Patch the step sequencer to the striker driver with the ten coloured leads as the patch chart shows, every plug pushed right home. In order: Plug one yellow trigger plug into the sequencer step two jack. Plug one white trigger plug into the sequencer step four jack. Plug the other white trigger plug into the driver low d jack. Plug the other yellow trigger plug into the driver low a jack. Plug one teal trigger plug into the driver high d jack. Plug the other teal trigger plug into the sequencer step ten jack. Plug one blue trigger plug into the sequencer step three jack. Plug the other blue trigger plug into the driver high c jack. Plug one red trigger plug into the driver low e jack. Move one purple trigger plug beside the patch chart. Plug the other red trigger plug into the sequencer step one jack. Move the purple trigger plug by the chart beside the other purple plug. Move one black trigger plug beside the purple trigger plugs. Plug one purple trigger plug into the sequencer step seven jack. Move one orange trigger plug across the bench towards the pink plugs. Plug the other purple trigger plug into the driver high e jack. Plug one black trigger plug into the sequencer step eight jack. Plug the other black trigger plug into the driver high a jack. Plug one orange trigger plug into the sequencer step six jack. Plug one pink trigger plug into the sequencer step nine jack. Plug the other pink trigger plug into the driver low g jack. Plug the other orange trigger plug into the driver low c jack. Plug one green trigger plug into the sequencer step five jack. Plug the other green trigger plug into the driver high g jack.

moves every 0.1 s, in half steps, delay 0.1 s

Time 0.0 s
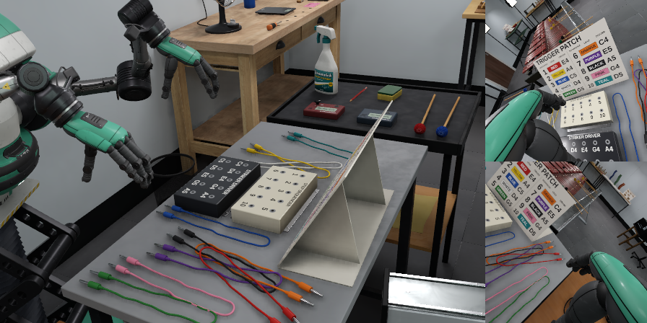C528 R434610462501600500599499488096t515488623i521606624m504606625r487607622l472604602e334575427 L461603546500600501401500511096t515512623i521394624m504394625r487393622l472396602e415612607

hold
Lm500502500
Li498500500m500519499r500511501l500502501
Li496500500m500544485r500542494l502524507
Li495500500m501556462r502564467l506554496
Lm502542456r503552448l507562468
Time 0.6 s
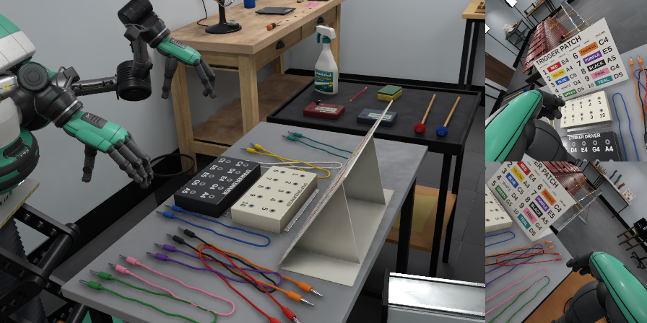C528 R434610462501600500599499488096t515488623i521606624m504606625r487607622l472604602e334575427 L461603546500600501401500511081t515512623i517394624m504438610r488436614l474422609e415612607

Li498500500m502519468r502524453l504539454
Ll502512462
Lm501501494r500500493
Li500501500m500500495r500500497
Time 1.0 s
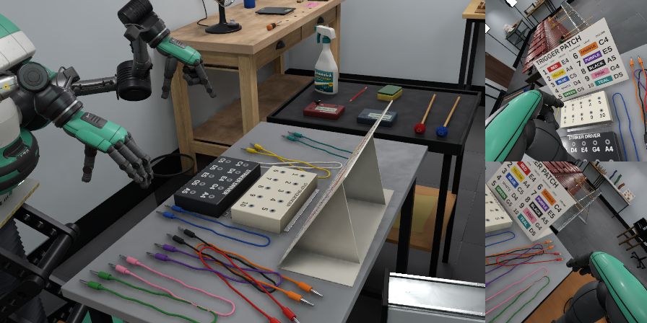C528 R434610462501600500599499488096t515488623i521606624m504606625r487607622l472604602e334575427 L461603546500600501401500511071t515512623i516395624m506457579r490460568l478461563e415612607

L500492500t500494501i500506501l500500498
L500480500t500489501i500511501
L498470501t500488501i500514501e498470504
L497468499t500487500i500514500e495460511
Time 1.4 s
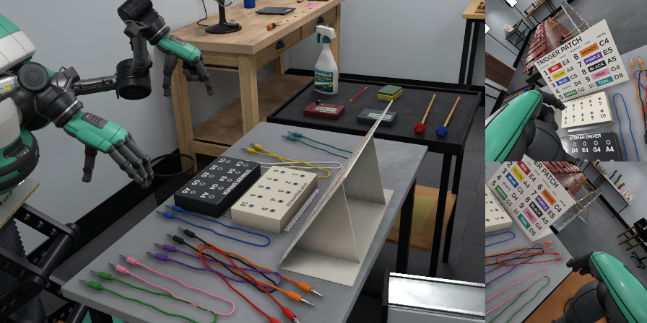C528 R434611462501600500599499488096t515488623i521606624m504606625r487607622l472604602e334575427 L461601546500600501401500511059t515504624i516404625m506456574r490460566l478461560e415611607

R498498501 L498476501t500487500i500513500e495468511
Lt499487500i499513500
Lt500487500i500513500
L502500499t500488500i500512500
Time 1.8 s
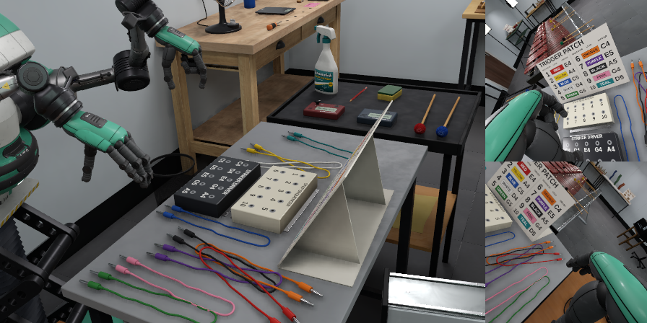C528 R434610462501600500599499488096t515488623i521606624m504606625r487607622l472604602e334575427 L461597547500600501401500511035t515489624i515421625m506457574r490460566l478461560e414605608

Lt500490500i500512500
Lt500491500i500510500
Lt500491500i500505500
L498498501t501500500
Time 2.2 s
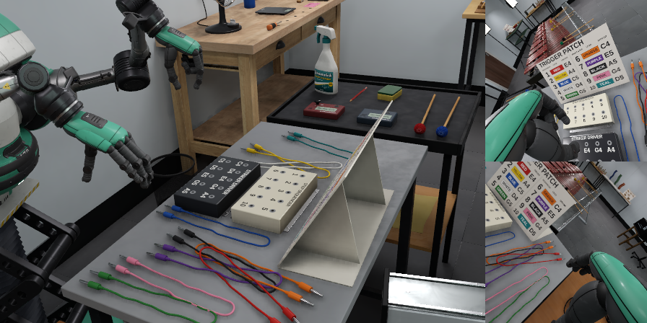C528 R434610462501600500599499488096t515488623i521606624m504606625r487607622l472604602e334575427 L461597546500600501401500511016t515477624i515434625m506457574r490460566l478461560e414605608

L498498501t501491498i501512497m500500499r500500499l501500499
Lt500498500i500502500m500500501r501500500l501500500
Lt500496500r500500501
Lt500496500i500502500m500499500r500499500
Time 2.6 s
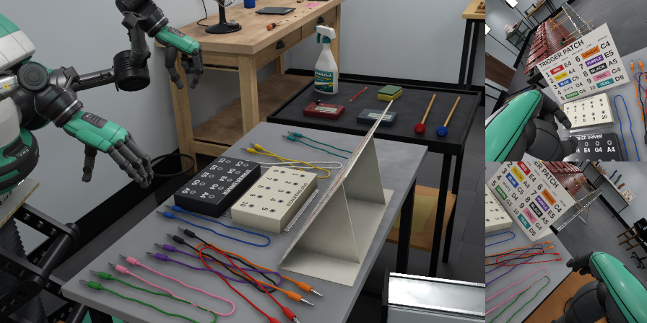C528 R434610462501600500599499488096t515488623i521606624m504606625r487607622l472604602e334575427 L461597547500600501401500511007t516471624i516440624m506457574r490460566l479461559e414605608

Lt501485496i502514495m500500497r500500498l500500498
R500498500 L500498500t500498500i500502500m500500499r500500499l500500499
R497488499e497490502 L497486499t499504501i499493502m500500501r500500501l500500501e498496494
R496472501e492470506 L496470501l500500501e494486487
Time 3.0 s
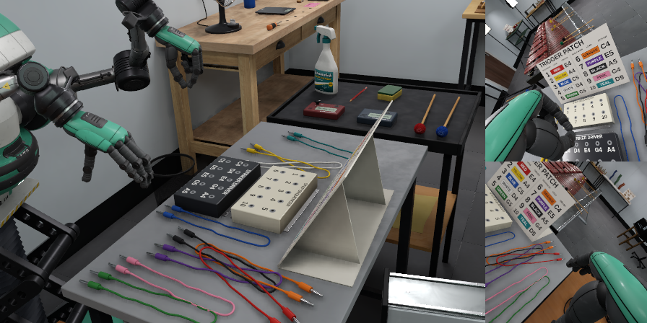C528 R434610462501600500599499488096t515488623i521606624m504606625r487607622l472604602e334574427 L461596546500600501401500511001t516465623i516443624m506456573r490460565l479461559e414605607

R496454501501500497500e488450508 L494456502499500498500i499494501m500500501e490472485
R496444501e490440510 L494446502e487460485
R496446501e492440510 L496446501e486456483
R498452501e494442509 L500450500e487458485
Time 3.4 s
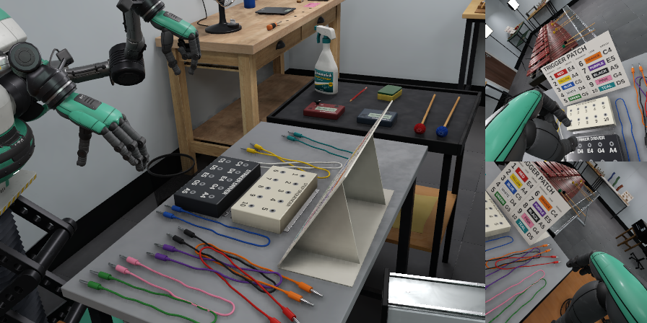C528 R433600462502600500599498488096t515488623i521606624m504606625r487607622l472604602e332566428 L460586547501600500401501511008t515470624i515437625m506456575r490460566l479461560e412599605

R502456499e496446508 L502456499e488460489
R502458499e497448507 L502460499e487460492
R501460502e497448507 L502462499e487462492
R501458502e497448507 L500458500e487460492
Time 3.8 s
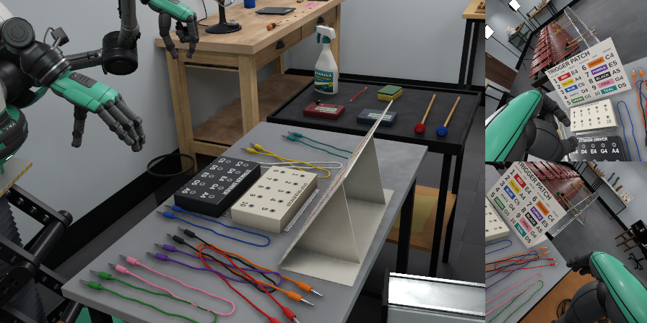C528 R434591462502600500599498488096t515488623i521606624m504606625r487607622l472604602e331555430 L460577547500600500401500511008t515470624i515437625m506456575r490460566l479461560e409591602

R500460500e497450507 L501460502e489462491
R500462500e499452506 L500462500e489464491
R502462499e499452506 L502462499e489464488
R502464499500500500500e501452504 L503466501e489468488
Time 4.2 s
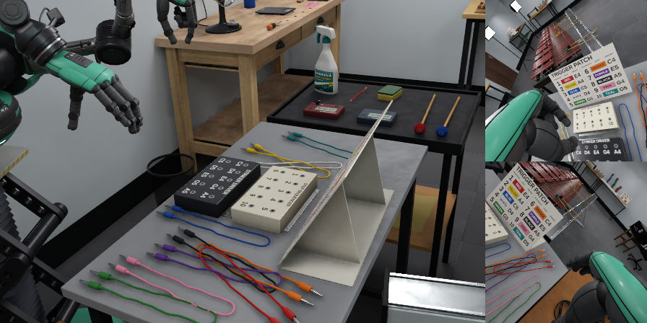C528 R434583462502600500599498488096t515488623i521606624m504606625r487607622l472604602e330544431 L460569547501600500401501511008t515470624i515437625m506456575r490460566l479461560e407583600

R502476499e502458503 L503478501501500502500e490478490
R503492501e504478502 L502492499e495494489
Re503496501 L502502499
hold
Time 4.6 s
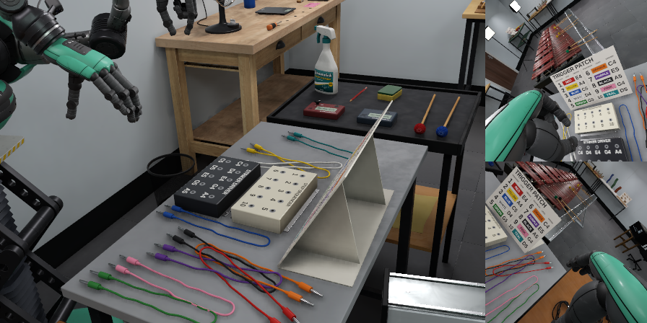C528 R434579462501600500599499488096t515488623i521606624m504606625r487607622l472604602e331536432 L461565546500600501401500512008t515470624i515437625m506456575r490460566l479461560e405578598

R500494500500500500500
hold
R496496501t500502501i500498501m500497500r500497500l500498501
R483498500500492500500t500508501i500492501m500492500r500492500l500494503
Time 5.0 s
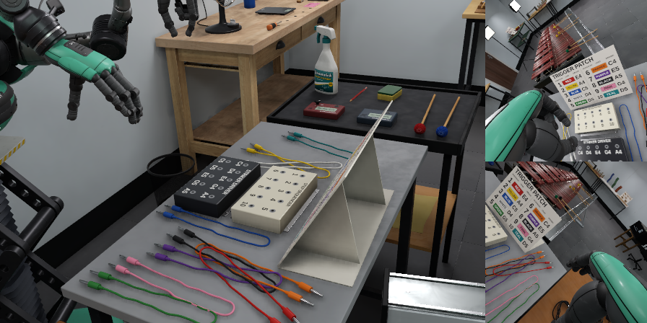C528 R434579462501600500599499488096t515488623i521606624m504606625r487607622l472604602e331536432 L461566546500600501401500512008t515470624i515437625m506456575r490460566l479461560e405578598

R466504499500482500500t500511501i500489501m500488500r500488500l500492504
R449522496500470500500t500512500i500487500m500488500r500488500
R438546494501464502500t500512500i500489500m500488500r500488500l501496502
R441568495499464503500t500513500i500488500m500488500r500488500l501493503
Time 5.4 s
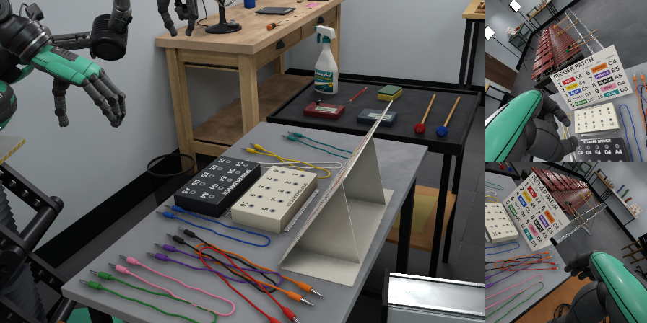C528 R427582462501600500600499504077t515501624i521592625m504593625r488593622l472596606e326542427 L461565547500600501401500512008t515470624i515437625m506456575r490460566l479461560e405578598

R450582498499466503500t500514500i500488500m500488500r500488500l501488503
R454590500501466502500t500513500i500488500m500488500r500488500l500491502
R454592500501466502500t500511500i500488500m500488500r500488500l500490500
R454590500500468500500t500509500i500488500m500488500r500488500l500489500e488678493
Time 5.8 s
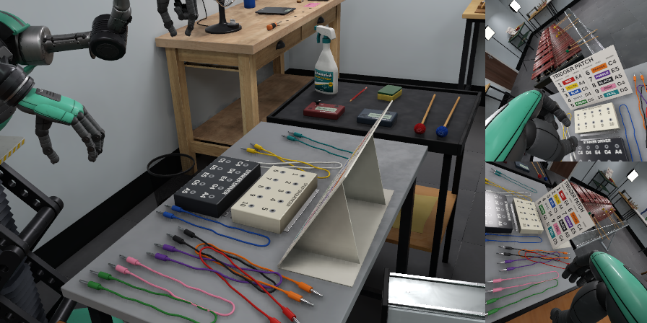C528 R416599461501600501596499528046t515516624i521577626m504578625r488578622l473585609e319565418 L461565547500600501401500512008t515470624i515437625m506456575r490460566l479461560e405578598

R454588500500468500500t500509500i500488500m500488500r500488500l500489500e482668512
R453590498498468501500t500509500i500494500m500495500r500495500l500488500e473640528
R454588497499470503500t500504500i500496500m500495500r500495500l500490500e465608534
R463566499499476503500t500503500i500498500m500497500l500495500
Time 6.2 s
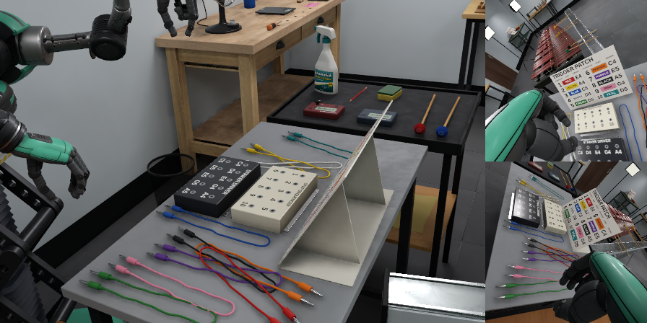C528 R406620461501600501586499551023t515528624i521565626m504566625r488566622l473569609e313605422 L461565546500600501401500512008t515470624i515437625m506456575r490460566l479461560e405578598

R474546498498482501500m500499500l500497500
R487522499t501508498i500494499m500498499
Rt500501500i500499500m500499500
R500500500t500506498i500497499m500497499
